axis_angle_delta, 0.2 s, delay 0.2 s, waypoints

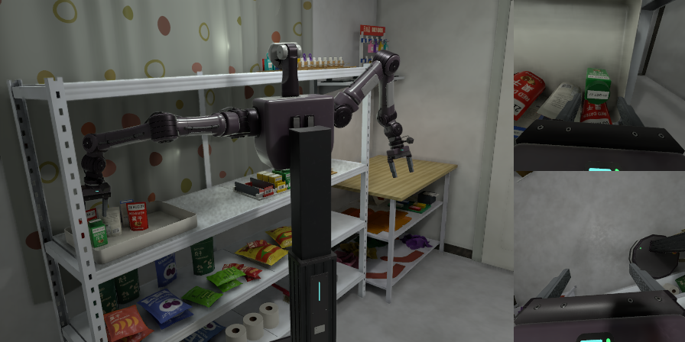R 72 -590 127, -29 -10 -95, -20 98 -4, 110. L 161 788 125, 9 14 -99, -38 92 10, 67. Base. Camera -1350 653 633, 91 -32 -26, -34 -94 -5

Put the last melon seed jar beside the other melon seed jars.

right position: 0.0 0.0 0.0; rotation: 0.91 -0.10 -0.41 0.8
left position: -0.1 -0.1 -0.3; rotation: -0.88 0.43 -0.20 1.2
base: 0.0 0.1 0.0
